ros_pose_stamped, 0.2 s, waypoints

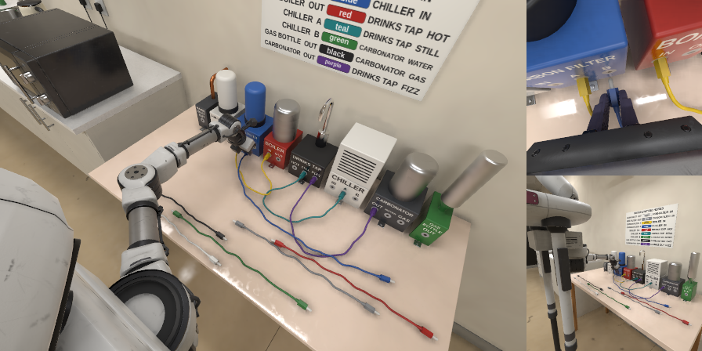R 886 317 59, 44 0 -90, 0 -100 0, 18. Base. Camera 267 -168 829, 54 35 -76, 57 -82 3
pose: {position: {x: 0.8861, y: 0.3168, z: 0.0589}, orientation: {x: 0.974, y: -0.002, z: 0.225, w: 0.002}}
gripper: {position: 0.0176}
base: {forward: 0.0000, left: 0.0000, turn_left: 0.000}

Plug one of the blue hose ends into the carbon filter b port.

pose: {position: {x: 0.8918, y: 0.3157, z: 0.0589}, orientation: {x: 0.974, y: -0.002, z: 0.226, w: 0.001}}
gripper: {position: 0.0000}
base: {forward: -0.0001, left: -0.0001, turn_left: -0.001}
